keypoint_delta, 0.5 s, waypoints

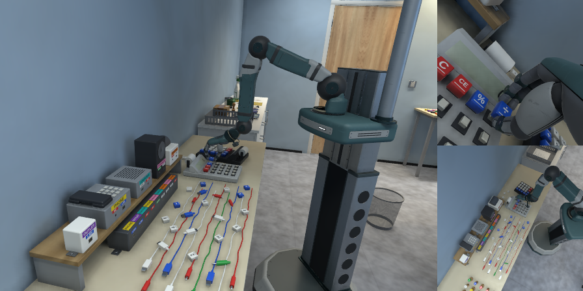R -12 510 1307, -17 97 14, -95 -20 22, 19, tips 16 28 124, 24 62 126, 7 62 126. Base. Camera 1373, 2 32 95, 100 -5 0

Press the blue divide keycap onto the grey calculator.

R500506498486497503514503497t501510498i499495499m500495498 B500500500
